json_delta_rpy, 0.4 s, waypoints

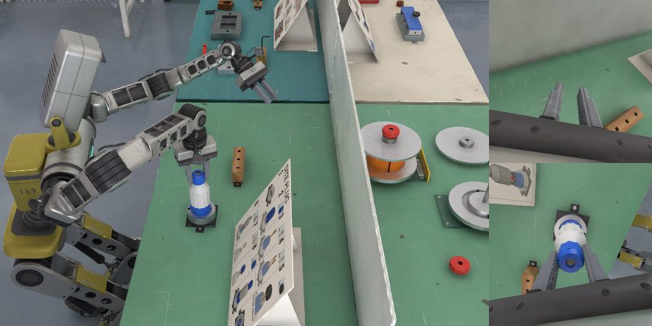R 422 -131 160, 0 0 -100, -96 -27 0, 37. L 680 212 180, 57 -59 -57, -72 -70 0, 23. Base. Camera 442 -1343 1214, 7 76 -64, 99 -11 -2

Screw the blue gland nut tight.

{"right": {"position": {"x": 0.1, "y": 0.1, "z": 0.0}, "rotation": {"roll": 0.2, "pitch": 0.4, "yaw": -29.0}, "grip": 0.22}, "left": {"position": {"x": 0.1, "y": 0.1, "z": 0.1}}, "base": {"forward": -0.2, "left": 0.0, "turn_left": 0.0}}
